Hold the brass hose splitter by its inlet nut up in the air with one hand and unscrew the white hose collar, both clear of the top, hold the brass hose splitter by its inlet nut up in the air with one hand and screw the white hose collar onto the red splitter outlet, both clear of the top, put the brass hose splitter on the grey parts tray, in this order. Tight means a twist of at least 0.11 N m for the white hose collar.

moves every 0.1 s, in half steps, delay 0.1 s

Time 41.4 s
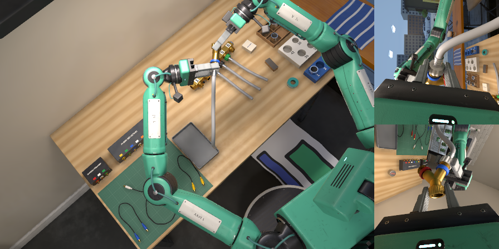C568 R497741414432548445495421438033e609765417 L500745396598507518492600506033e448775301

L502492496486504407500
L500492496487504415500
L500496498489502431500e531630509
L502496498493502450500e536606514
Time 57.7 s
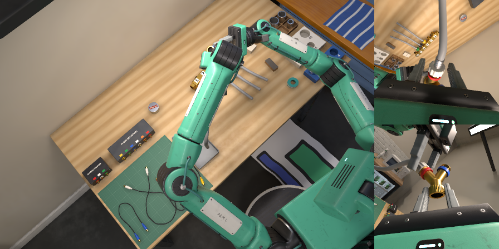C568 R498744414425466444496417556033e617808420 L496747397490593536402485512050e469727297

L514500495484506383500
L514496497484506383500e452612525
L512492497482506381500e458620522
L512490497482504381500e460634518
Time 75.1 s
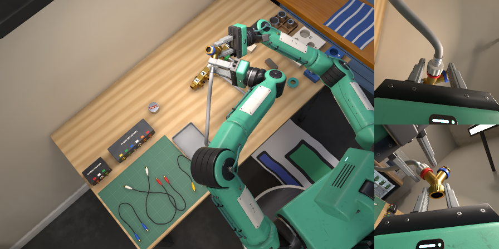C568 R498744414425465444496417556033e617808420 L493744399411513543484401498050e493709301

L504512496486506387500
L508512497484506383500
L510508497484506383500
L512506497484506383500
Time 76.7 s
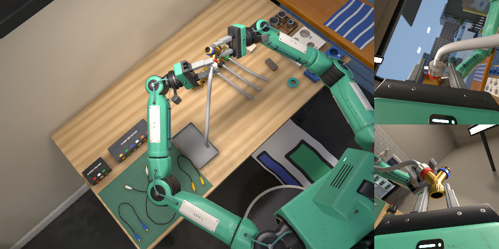C568 R497744414425466444496417556033e617807420 L499741398592466517535593496050e448795302

L502496500494502458500
hold
L506498497500500496495
hold
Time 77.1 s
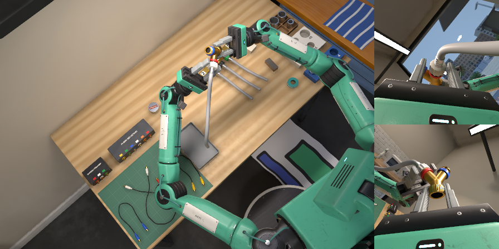C568 R497744414425466444496417556033e617808420 L498740398576437518565576491045e451811301

L504500496500500500495
hold
L502498498500500502495
hold
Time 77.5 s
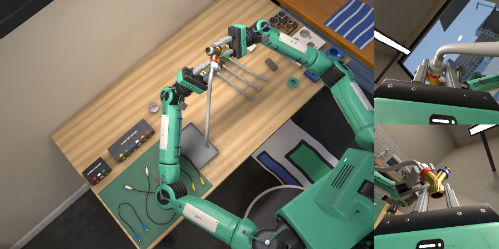C568 R497744414425466444496417556033e617808420 L498741398575437519565575491035e451811301

L502498498500500500500
L504498498500500502500
L504500498504500518495
L506502497506500538500
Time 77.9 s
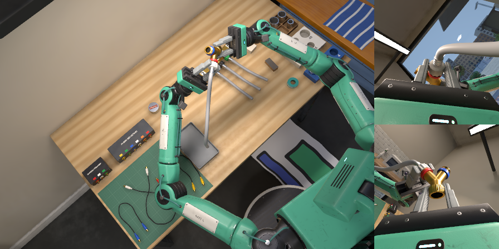C568 R497744414425465444496417556033e617808420 L498741398577439519564577491034e451811301

L508502497510500559500
L510506495512498573500
Re494500499 L510506497513498583500e499372512
L506508497513498589500e509368513
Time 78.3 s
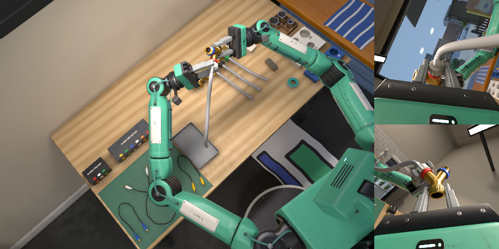C568 R497745414425465444497418556033e617808420 L499742398596477516524597499034e449794302

L504508498513498591500e519372512
L504510498513496591500e525380509
L502510498513496591500e531386507
L500508498511496591500e536390502
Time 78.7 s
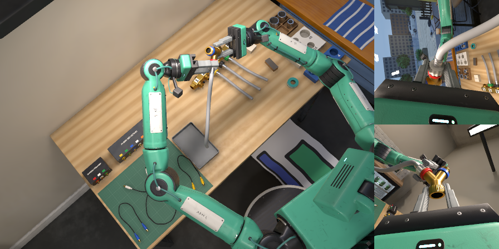C568 R497745414425465444496418556033e617808419 L499745398590539520459591509034e451767303

L498506498511496589500
L496504498511496589500
L494504499511496591500
L494502501511496591500
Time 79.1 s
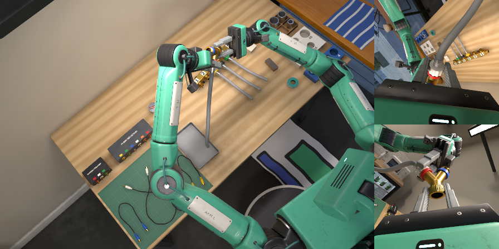C568 R498744414425465443496417556033e617808420 L498746398547584527412545513034e458746301

L494500501513496591500
L494498499513496589500e547426487
L492496499513496591500
L492492499511496591500
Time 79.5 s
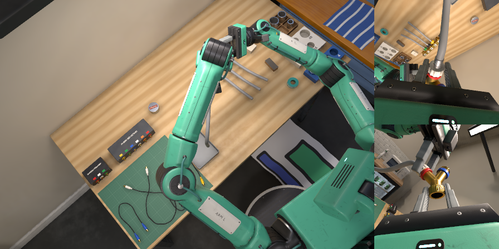C568 R498744414425465444496417556033e617808420 L496747399486592537403480512034e467729298

L494490499511496591500
L494488499513494591500
L496488498513494587500
L498486498512496581500
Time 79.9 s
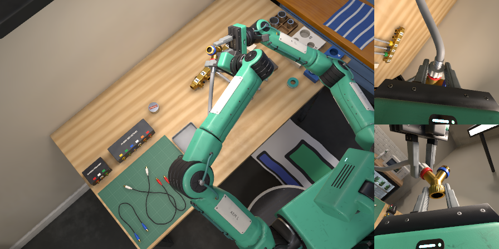C568 R498744414425465444497417556033e617808419 L494746399432560542435424505034e479717297

L500488498509496567500
L500490496507496552500
L500492496505498528500
hold
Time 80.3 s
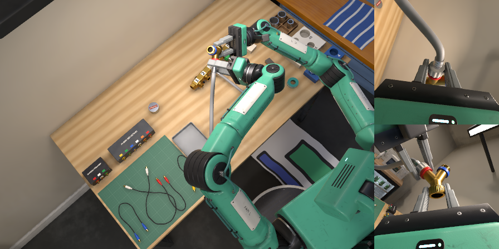C568 R498744414425465444497417556033e617808419 L494744399412523543474403499034e490711300

hold
hold
L502496498502500502500
L502496498
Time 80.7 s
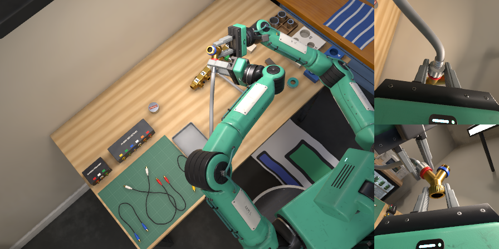C568 R498744414425465444497418557033e617808419 L494744399412522543475403499034e491710300

hold
R500500496502500498527 L500496496502500502490
hold
hold
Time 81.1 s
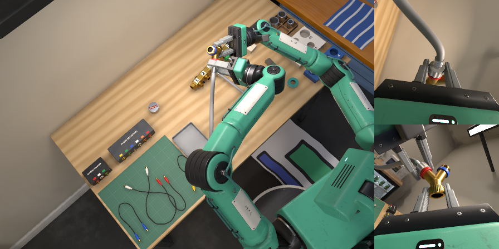C568 R498744414425465444497417556033e617808419 L494744399412522543475403499033e491710300

hold
hold
R502498496
L502498496500500500500
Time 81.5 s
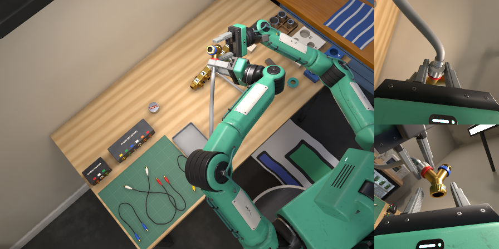C568 R498744414425465444496417556060e617808420 L494744399412521543476403498033e491710300

hold
R504498500
R519504510
R538510522
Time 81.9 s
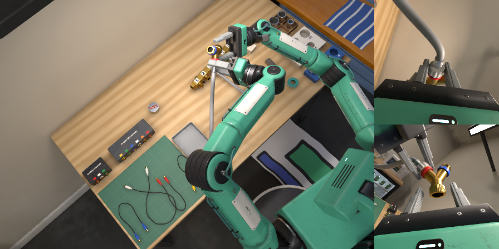C568 R498744414425466444496417556060e617808420 L494744399412521543476403499033e491710300

R562508534
R578502536 L502500496500498498500
R586488535e563498508 L502514478499492488500
R583476528e561490508 L502534458498486476500e490506497
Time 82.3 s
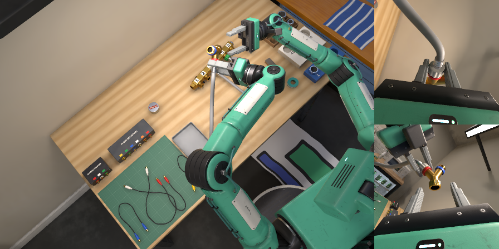C568 R512746422425466444496417556060e627810421 L494745399412523542474403499033e491710300

R570468519e547486505 L502554439498480464500e493496487
R551470509e532488503 L501568428499474454500e482500484
R528480501 L500582422503468447500e456518486
L498594420506466443500e436536486
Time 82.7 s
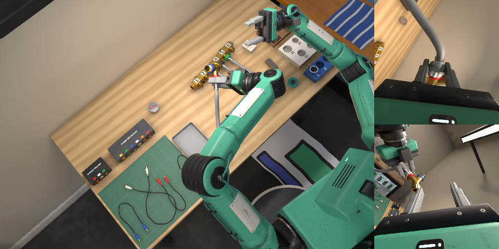C568 R526741426425466444496417556060e638807422 L495757386416547528449414493033e489710297

L496602426508466441500e426546482
L497606430512466440500e419552476
L496608438516464444500e415560471
L494610446521464446500e412570463
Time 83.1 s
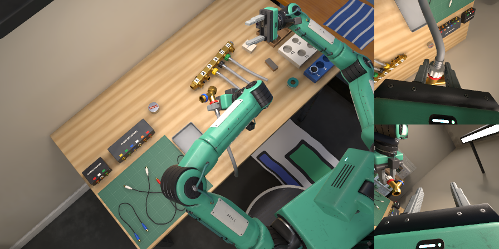C568 R526740427425466444496417556060e639807422 L494779371438577514423443472033e474718292

L490614457525464445500e405590459
L487614467527466447500
L484614478528466455500
L480614486525464465500
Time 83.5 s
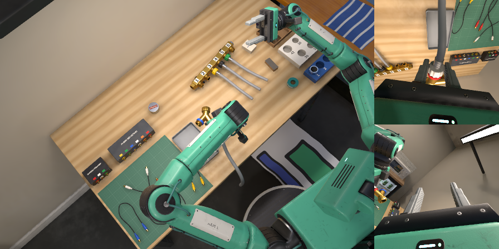C568 R526740427425466444496417556060e639807422 L492804364467593517419482444033e455735283

L477612494516464480500
L476612502505466491500e484554524
L477604512500478498500e494544535
L476594519e493546533
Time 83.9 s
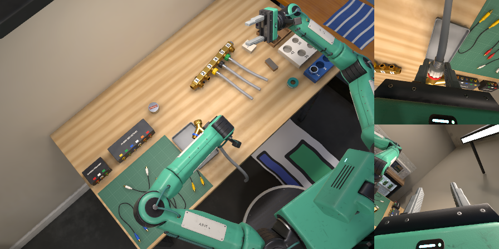C568 R525740426425466444496417556060e639807422 L487828363475595518435497424033e446750281

L478574518e495542527
L483554514e498530522
L491528507
hold
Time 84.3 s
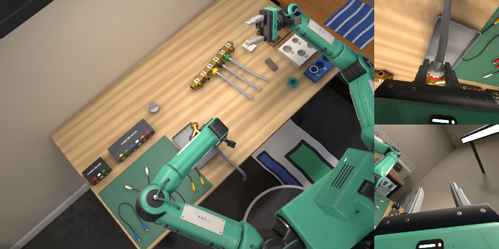C568 R525740426425466444496417556060e639807422 L482843367475595517436497423033e445758286

L502496498502500502500
L502494498
hold
hold
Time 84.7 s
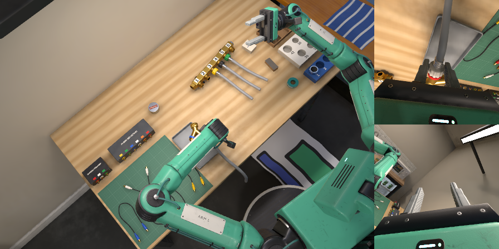C568 R526740426425466444496417556060e639807422 L482844367474595518436497423033e445759286

hold
L494508497500502500500
L485518493500506500500
L477532490500508500500
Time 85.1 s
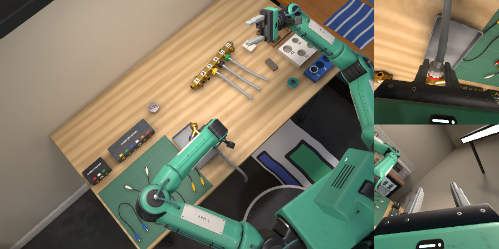C568 R526740426425466444496417556060e639807422 L481845367475595518435497424033e445759286

L473538491500510502500
L475544491500510502500
L481544492500510502500
L487548493500510500500
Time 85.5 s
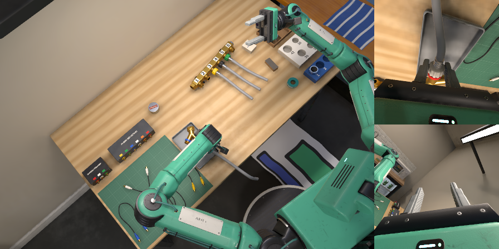C568 R525740426425466444496417556060e639807422 L476854366476595520430497429033e443764283

L491548495502510500500
L496538496
L500524498
L502512500
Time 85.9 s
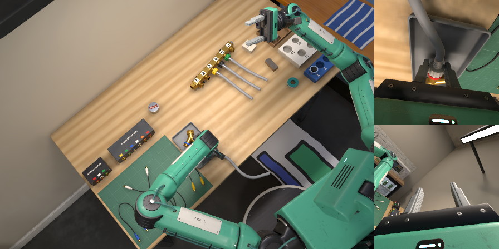C568 R525740426425466444496417556060e639807422 L474863365477595522426498433033e441770283

L502506498
hold
hold
hold
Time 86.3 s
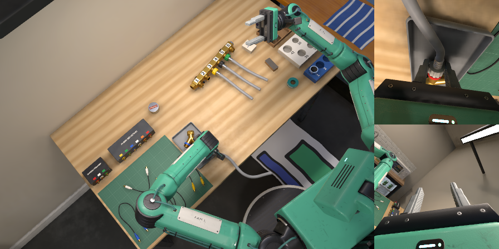C568 R526740426425466444496417556060e639807422 L474865365477595522426498433033e441771283

L502498500500500500517
hold
hold
hold
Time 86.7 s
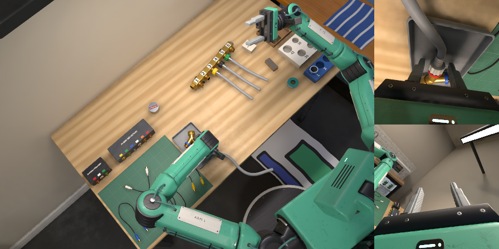C568 R526740426425466444496417556060e639807422 L474865366477595522426498433050e441771283

L500496498
L500476496e504482502
L502448496e503468492
L505416493
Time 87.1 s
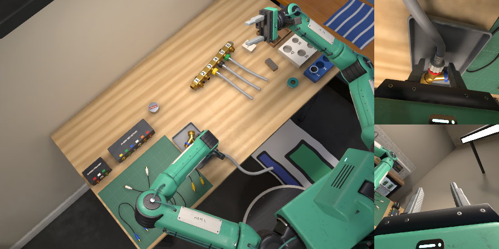C568 R525740427425466444496417556060e639807422 L474862365477595522426497433050e441770283

L511396489
L516386482
L520388478e509446471
L522404476
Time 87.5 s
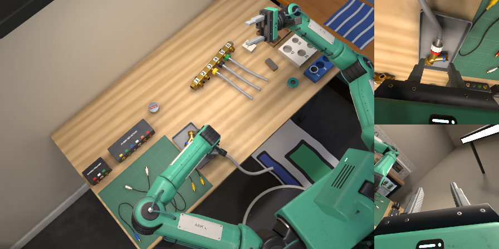C568 R526740426425466444496417556060e639807422 L477840363477595522426498433050e442760277

L522424476
L514456482
hold
L502498498
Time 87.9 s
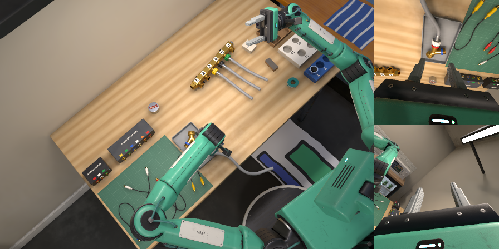C568 R526740426425466444496417556060e639807422 L480827359477595522426497433050e443752271

hold
hold
hold
hold
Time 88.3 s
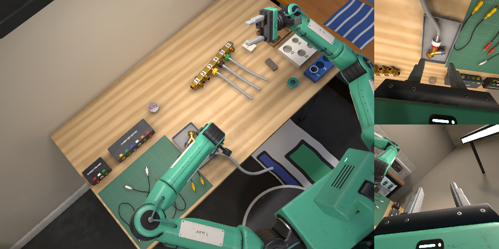C568 R525740426425466444496417556060e639807422 L480827359477595522426497433050e443752271

hold
hold
hold
hold
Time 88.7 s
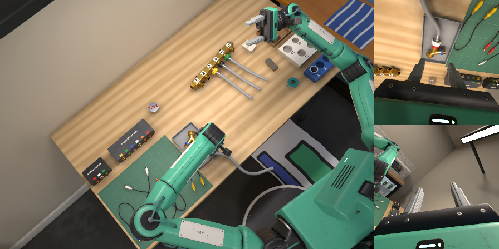C568 R526740426425466444496417556060e639807422 L480827359477595522426497433050e443752271

hold
hold
hold
hold
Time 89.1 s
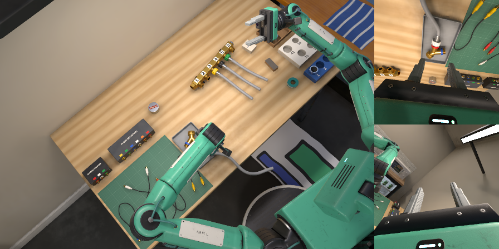C568 R526740426425466444496417556060e639807422 L480827359477595522426497433050e443752271

done
